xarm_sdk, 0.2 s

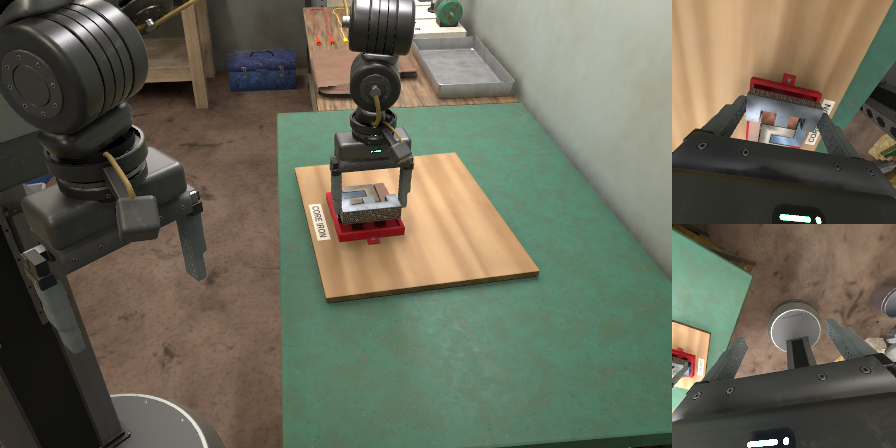R 457 9 253, 0 0 -100, 0 -100 0, 110. L 336 471 72, 0 0 -100, -60 -80 0, 97. Base. Camera 839 -145 599, -56 59 -58, 73 68 -1
right.set_servo_cartesian([456.6, 8.8, 252.6, 179.9, 0.1, 0.0])
right.set_gripper_position(850)
left.set_servo_cartesian([335.5, 470.9, 72.0, 179.8, -0.2, -36.8])
left.set_gripper_position(751)
base.move(0.0, 0.0, 0.0)

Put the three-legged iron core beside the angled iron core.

right.set_servo_cartesian([456.4, 8.2, 252.6, 180.0, 0.0, 0.0])
left.set_servo_cartesian([335.4, 470.1, 66.6, 179.8, -0.2, -36.8])
left.set_gripper_position(673)
base.move(0.1, 0.0, 0.0)
